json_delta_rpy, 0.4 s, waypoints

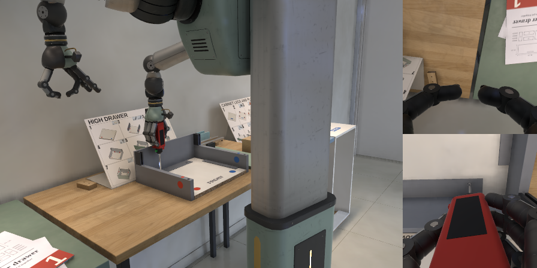R 612 -32 160, 0 1 -100, -29 96 1, 36, tips 0 -26 144, 23 26 146, 0 27 146, -23 15 147. L 432 360 400, 1 -1 -100, -27 96 -1, 16, tips 0 18 129, 23 -103 129, 0 -16 130, -23 -103 129. Base. Camera -609 611 521, 79 -56 -24, -59 -81 -4

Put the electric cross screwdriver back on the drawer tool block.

{"right": {"position": {"x": -0.4, "y": -0.6, "z": 4.1}, "rotation": {"roll": -0.1, "pitch": 0.1, "yaw": 0.3}, "grip": 0.17, "thumb": {"thumb_x": 0.0, "thumb_y": 24.7, "thumb_z": -9.3}, "index": {"index_x": 0.0, "index_y": -18.6, "index_z": -5.4}, "middle": {"middle_x": 0.0, "middle_y": -23.8, "middle_z": -8.8}, "ring": {"ring_x": 0.0, "ring_y": 0.6, "ring_z": 0.3}}, "left": {"position": {"x": 0.1, "y": -0.1, "z": 0.1}, "rotation": {"roll": 0.1, "pitch": 0.0, "yaw": 0.0}, "thumb": {"thumb_x": 0.0, "thumb_y": 0.6, "thumb_z": 0.0}, "index": {"index_x": 0.0, "index_y": -0.1, "index_z": 0.2}, "middle": {"middle_x": 0.0, "middle_y": -0.1, "middle_z": -0.1}, "ring": {"ring_x": 0.0, "ring_y": -0.5, "ring_z": -0.5}}}
